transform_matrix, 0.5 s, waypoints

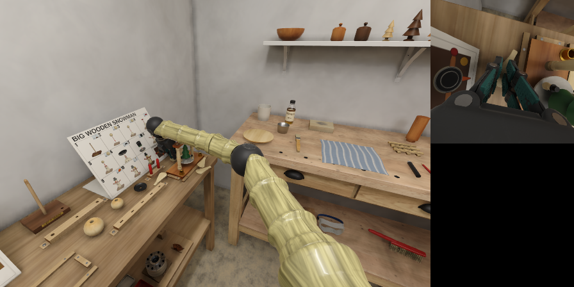R 1035 -318 850, 20 -38 -90, -88 -48 0, 12. Base. Head -31 28. Camera 128 -48 1415, 76 -45 -48, -51 -86 0
matrix: 0.438 -0.876 0.202 1.035 -0.791 -0.483 -0.375 -0.318 0.426 0.005 -0.905 0.850; gripper: 0.012
base: 0.000 0.000 0.000
head: -0.537 0.496

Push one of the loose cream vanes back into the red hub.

matrix: 0.438 -0.876 0.201 1.041 -0.792 -0.482 -0.375 -0.314 0.425 0.005 -0.905 0.848
base: 0.001 0.000 0.001
head: -0.535 0.497
